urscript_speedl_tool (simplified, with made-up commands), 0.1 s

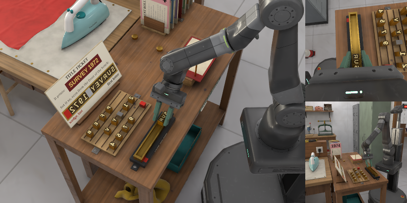R 21 1067 719, -26 85 -46, -87 0 50, 32. Base. Camera 1124, -1 80 60, 100 1 0

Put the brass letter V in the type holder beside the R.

speedl(in_tool([0.036, -0.001, -0.051, 0.00, 0.00, 0.00]), a=5)
rq_move(181)
set_base([0.000, 0.000, 0.00])
